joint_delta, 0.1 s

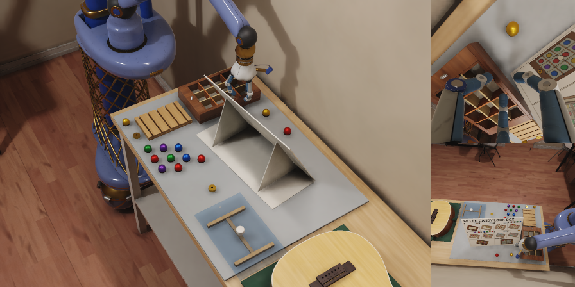R joints -42 46 -25 84 20 56 79, 540 235 94, -1 -2 -100, 39 -92 1, 44, tips 0 -30 146, 26 15 147, -26 15 147. Torso joints 531. Base. Camera 1756 -648 1441, -57 36 -73, 53 85 0

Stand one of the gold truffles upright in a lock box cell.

R504569487380524552602499t500500500i500500500m500500500 B500500500
